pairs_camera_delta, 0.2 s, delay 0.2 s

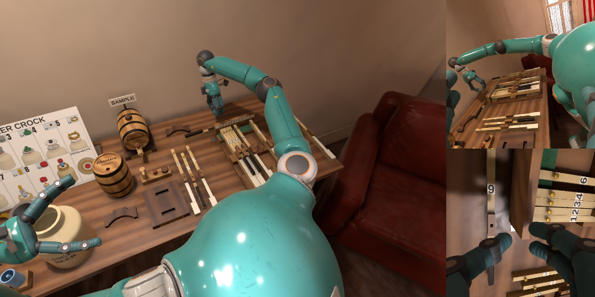R -30 -160 1152, 17 83 54, 53 39 -76, 17, tips 0 -18 146, 12 17 147, -12 16 146. L -304 133 548, 81 -39 43, 52 82 -25, 126, tips 0 75 145, 12 -74 147, -12 -74 147. Base. Camera 893, 0 -66 -75

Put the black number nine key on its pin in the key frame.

R: position x=-23 y=+24 z=+50 rotation rx=-0.1 ry=+6.0 rz=+5.9 grip=+1 thumb thumb_x=+0 thumb_y=+1 thumb_z=+0 index index_x=+0 index_y=+0 index_z=+0 middle middle_x=+0 middle_y=+0 middle_z=+0 | L: position x=+0 y=+0 z=+0 | base forward=+0 left=+0 turn_left=+0.0
